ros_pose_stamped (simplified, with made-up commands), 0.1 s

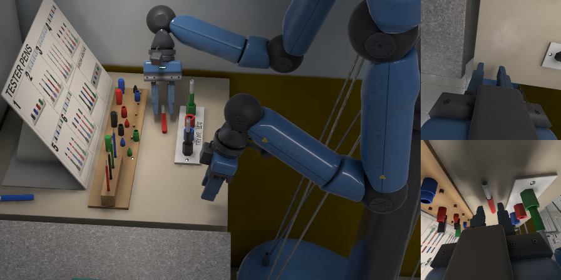R 476 -141 894, -7 52 -85, -99 -13 0, 28. L 350 165 927, 26 0 -97, 0 -100 0, 30. Base. Camera 362 1169 1943, -1 -75 -66, -100 -3 5
right_pose: {position: {x: 0.4760, y: -0.1412, z: 0.8945}, orientation: {x: -0.722, y: 0.635, z: 0.206, w: 0.182}}
right_gripper: {position: 0.0276}
left_pose: {position: {x: 0.3503, y: 0.1654, z: 0.9270}, orientation: {x: -0.992, y: 0.000, z: -0.129, w: 0.000}}
left_gripper: {position: 0.0296}
base: {forward: 0.0000, left: 0.0000, turn_left: 0.000}

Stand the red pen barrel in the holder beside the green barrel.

right_pose: {position: {x: 0.4754, y: -0.1415, z: 0.8853}, orientation: {x: -0.722, y: 0.635, z: 0.207, w: 0.182}}
base: {forward: 0.0001, left: 0.0000, turn_left: 0.000}
